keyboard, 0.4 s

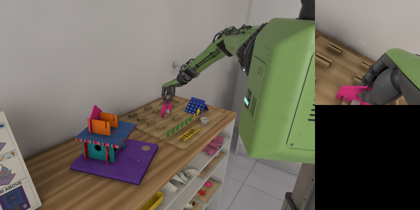R 66 465 1145, -11 99 -8, -78 -4 62, 0, tips 15 39 124, 24 53 125, 7 53 125, -10 41 58. Base. Camera 1439, 1 39 92, 100 -3 0

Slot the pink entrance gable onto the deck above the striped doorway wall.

> r40 s1 ring 0 1 -2
